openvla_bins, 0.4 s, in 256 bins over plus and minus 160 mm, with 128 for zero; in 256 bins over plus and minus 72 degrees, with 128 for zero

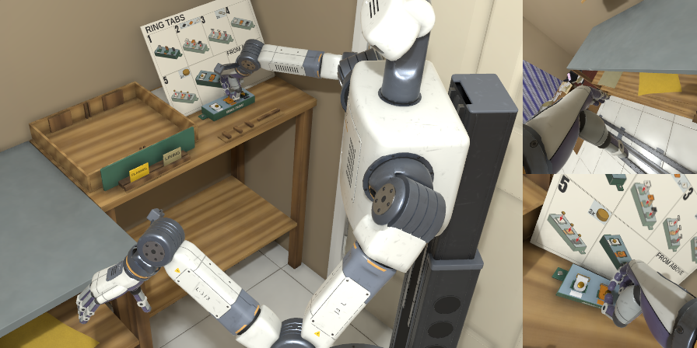R -97 -243 2160, -2 78 63, -53 -54 66, 1, tips 18 34 107, 19 55 108, 6 45 63, -10 43 56, -22 42 51. L -290 268 1369, -2 78 62, 100 -2 5, 96, tips 15 12 123, 21 -106 124, 4 -106 125, -13 -107 122, -28 -104 102. Camera 1978, 2 -78 -62

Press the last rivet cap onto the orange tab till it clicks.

128 136 134 128 128 128 0 128 128 128 128 128 128 128 128 128 128 128 128 128 128 128 128 128 128 128 128 128 255 128 128 128 128 128 128 128 128 128 128 128 128 128 128 128
